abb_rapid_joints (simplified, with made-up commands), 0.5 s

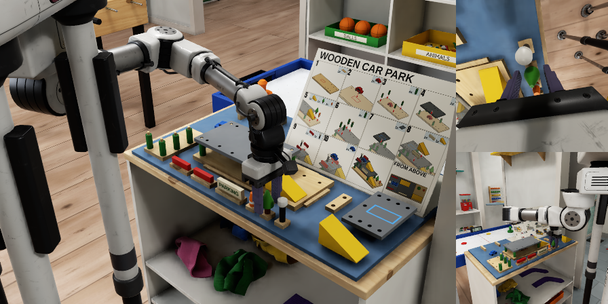R joints 17 86 102 117 -81 -82 -8, 349 -413 50, -1 0 -100, -81 59 1, 46. Torso joints 665. Base. Camera -668 -538 757, 85 18 -49, 18 -98 -4
MoveAbsJ [16.5,85.6,101.6,116.9,-81.1,-81.6,-8.3], v10, fine, tool0;
g_MoveTo 46.3;
Set_torso [665.4];
Set_base [0.0,0.0,0.0];

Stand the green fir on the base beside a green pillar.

MoveAbsJ [16.5,85.8,102.2,116.7,-81.1,-80.9,-8.2], v10, fine, tool0;
g_MoveTo 6.3;
